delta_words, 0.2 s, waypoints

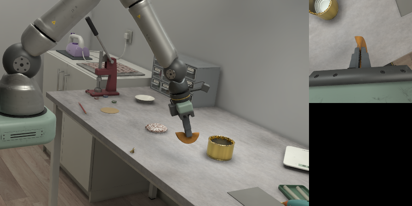R 171 476 1335, 33 94 5, 15 0 -99, 3. Base. Camera 610, 3 28 96, 99 -12 0

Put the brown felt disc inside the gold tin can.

R right 30 away 30 tipaway 0 close 1 B500500500
